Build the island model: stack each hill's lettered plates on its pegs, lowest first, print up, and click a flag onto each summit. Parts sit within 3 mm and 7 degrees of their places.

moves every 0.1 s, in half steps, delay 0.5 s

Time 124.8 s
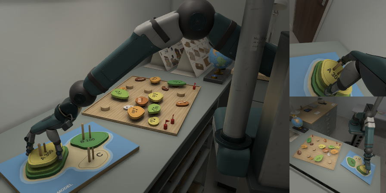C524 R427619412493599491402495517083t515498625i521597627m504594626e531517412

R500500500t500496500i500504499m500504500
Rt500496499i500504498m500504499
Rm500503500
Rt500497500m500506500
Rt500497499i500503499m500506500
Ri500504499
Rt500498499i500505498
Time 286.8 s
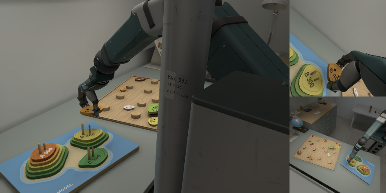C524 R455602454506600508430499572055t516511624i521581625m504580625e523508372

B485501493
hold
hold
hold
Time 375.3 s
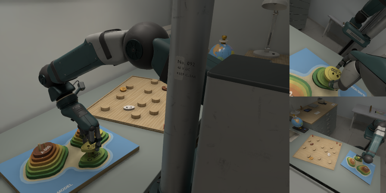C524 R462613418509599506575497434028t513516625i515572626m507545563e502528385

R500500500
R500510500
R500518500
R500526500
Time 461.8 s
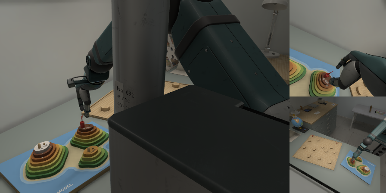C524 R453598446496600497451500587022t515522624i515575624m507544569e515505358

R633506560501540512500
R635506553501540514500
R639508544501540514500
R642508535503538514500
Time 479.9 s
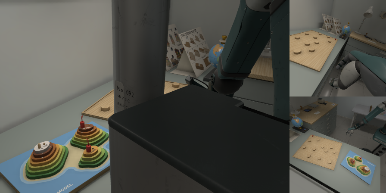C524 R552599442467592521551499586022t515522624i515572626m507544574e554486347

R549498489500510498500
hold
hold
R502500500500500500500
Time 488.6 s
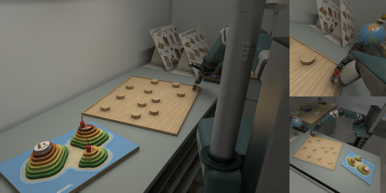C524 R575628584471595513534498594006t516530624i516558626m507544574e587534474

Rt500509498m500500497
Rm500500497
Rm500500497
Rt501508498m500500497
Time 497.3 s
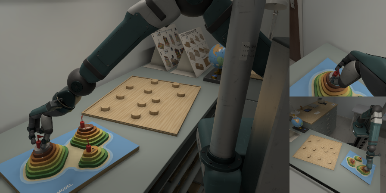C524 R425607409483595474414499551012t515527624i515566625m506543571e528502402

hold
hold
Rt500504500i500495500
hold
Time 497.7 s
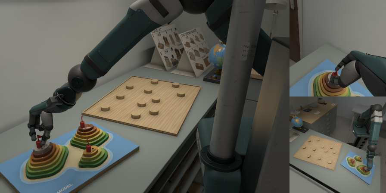C524 R426604410483595474414498551012t515528624i515566625m506543573e529500402

Ri500495500
Rt500504500i501495500
Ri501495500
Rt500504500i501495500
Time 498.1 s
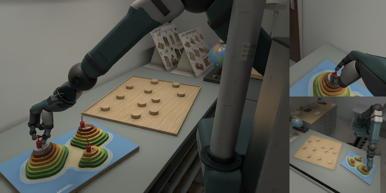C524 R426603410483595474414498551012t515528624i515565625m506543574e530500402

Rt499504500i500495500
Rt499500500i500498500
Rt500503499i500496498
R500500500t501506498i501493497m500500497
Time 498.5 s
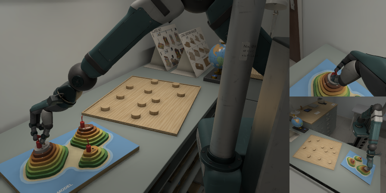C524 R426603410483595474414498551004t516533624i516559626m506543574e530500402

Ri501494498
Rt501506498i501494498m500500497
Rt500506498i501494498m500500497
Rt500504499i501496499m500500497
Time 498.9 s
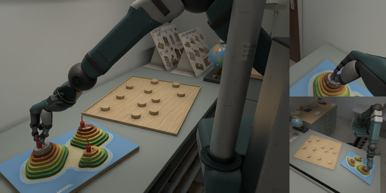C524 R426603410483595474414498551000t515534625i516556626m506543574e530500402

Rt500502500i500498500m500500497
R500502500m500500497
R502508500i500497499
R502516500t501504499i501496499
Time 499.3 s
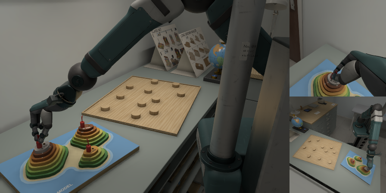C524 R426603410483595474414498551000t516537623i517552625m506544571e530500402

R504522499t501505498i501495498
R503526497t500506498i501495498m500501499
R503528497500500498500t500507498i501494497m500501498
Rt500508498i501493497m500501498
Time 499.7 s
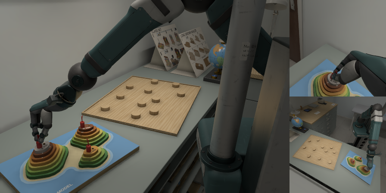C524 R426603410483595474414498551000t515537624i517552625m506544567e530500402

Rt500509497i501492497m500500498
Rm500500498
hold
Rt500508498
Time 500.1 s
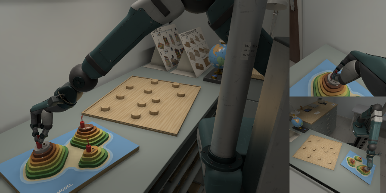C524 R426604410482595474414497551000t516538623i517551625m506544566e529500402

R504528499
R504534499
R506538499
R506540499
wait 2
R506506499t500504499i501496499
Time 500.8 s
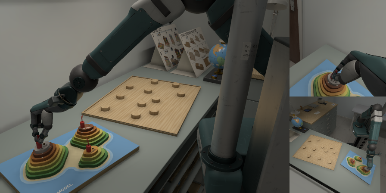C524 R426604410481595474414497551000t516538624i517551624m506545563e529500402

R510472498t499500500i500499500
R524436497t500497500i500501499
R546404494t500495500i500502499
R572402492t500489500i499508498m500500502
R586414490500502500500t500486501i499517501m500497504
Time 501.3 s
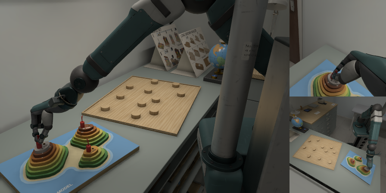C524 R426604410480595474414496551000t516538624i517551624m506545563e529500402

R594420489t500488501i499515501m500500505
R593424487m500500504
R580436490m500500506
R560452492m500500506
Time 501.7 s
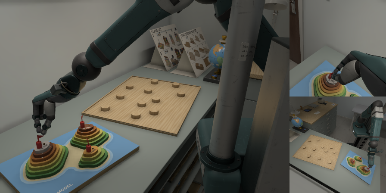C524 R429596410483595474414498551000t516537624i516554625m506545563e537493400

R532472495i500501500m500500505
R512490497
hold
R500502500
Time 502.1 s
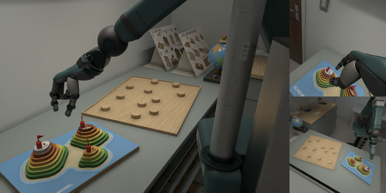C524 R448576407481595474414497552019t516523624i516571625m506544568e558480398

hold
hold
hold
hold
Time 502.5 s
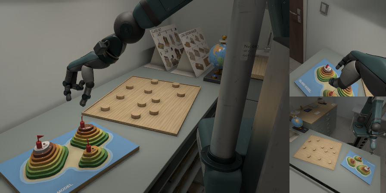C524 R457570407482595474414498552021t515522625i516572625m506544574e568477396

hold
hold
hold
hold
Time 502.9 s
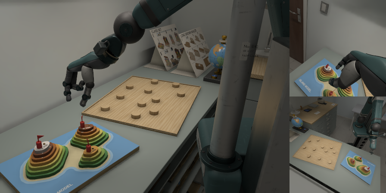C524 R457570407482595474414498552021t515522625i516572625m506544574e568477396

hold
hold
hold
hold
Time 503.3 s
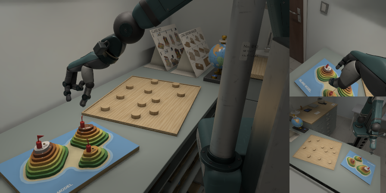C524 R456570407482595474414498552021t515522625i516572625m506544574e567477396

hold
hold
hold
hold
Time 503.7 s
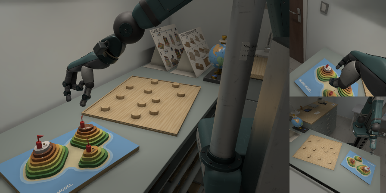C524 R456570407482595474414498552021t515522625i516572625m506544574e567477396

done
